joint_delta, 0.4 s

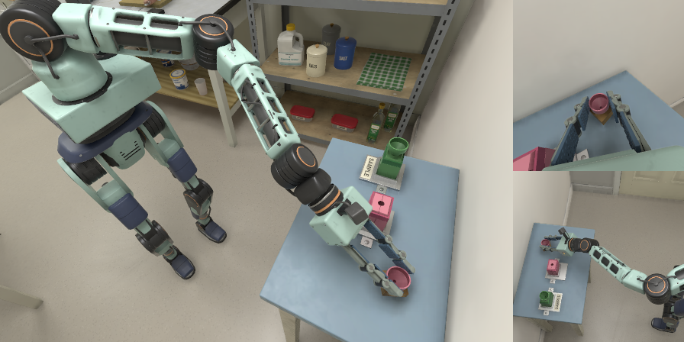R joints -49 102 -75 74 150 28 117, 830 102 53, 84 -4 -54, -4 -100 0, 40. Torso joints 444. Base. Camera 776 -150 594, -46 43 -78, 77 63 -12

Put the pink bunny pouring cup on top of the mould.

R487461500534462515506494 B500500500
